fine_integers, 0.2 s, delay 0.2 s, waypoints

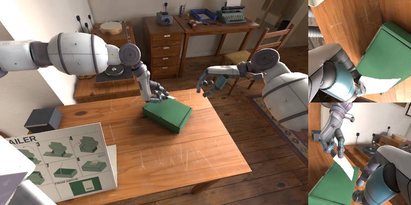R 715 59 980, -32 27 -91, 17 96 22, 3, tips 22 42 153, 24 75 155, 9 55 93. L 619 211 963, 56 -68 -48, 73 12 67, 0, tips 22 -50 153, 25 -66 154, 9 -56 79. Base. Head 29 48. Camera 187 37 1437, 58 32 -75, 48 -88 0
71498,5857,98014,-1802,-27706,-3577,259,2155,4173,15323,2376,7485,15517,887,5459,9295,61885,21058,96340,15976,13208,-54,0,2236,-4965,15289,2492,-6578,15441,876,-5628,7858,0,0,0,4984,8465

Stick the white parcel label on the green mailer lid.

71449,5868,98096,-1760,-27752,-3578,235,2167,4194,15342,2395,7461,15536,888,5460,9307,63086,18609,93602,16054,13002,-320,0,2427,-5669,15088,2591,-5882,15251,877,-5636,7858,5,-22,-9,4956,8443
